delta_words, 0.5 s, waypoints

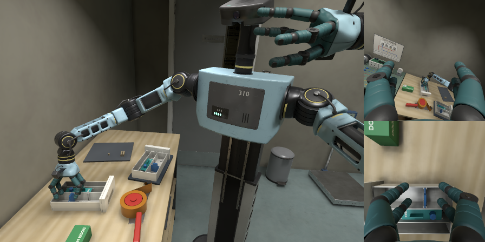R -436 601 656, 1 97 -25, -100 0 -5, 57, tips 19 -37 131, 19 36 132, -19 35 131, -19 -35 131. L 158 -12 398, -99 7 8, 5 -38 92, 112, tips 19 66 131, 19 -66 131, -19 -66 131, -19 66 131. Base. Camera 679, 1 37 93, 100 -4 0

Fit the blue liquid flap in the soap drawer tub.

R right 21 up 45 away 9 tipaway 0 open 4t500499500i500503500m500503500r500497500 L right 0 B500500500
